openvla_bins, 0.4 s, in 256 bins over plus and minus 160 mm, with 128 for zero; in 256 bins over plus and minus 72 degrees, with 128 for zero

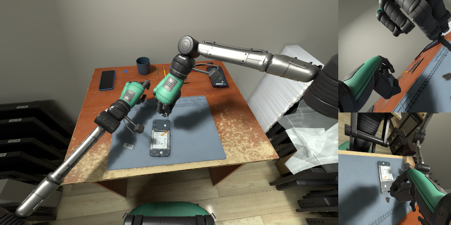R 0 -9 521, -3 52 85, -65 64 -41, 0, tips 13 38 125, 21 48 122, 4 54 123, -9 33 67, -19 34 62. L -97 -91 613, 26 -20 94, -38 88 29, 10, tips 17 -29 107, 18 -65 108, 6 -43 74, -10 -40 66, -21 -40 60. Base. Head 0 44. Camera 1258, 0 -60 -80

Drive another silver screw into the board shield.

128 129 130 128 128 128 1 128 128 128 128 128 128 128 128 128 128 128 128 128 128 128 128 128 128 128 128 128 27 128 128 128 128 128 128 128 128 128 128 128 128 128 128 128 128 128 128 128 128
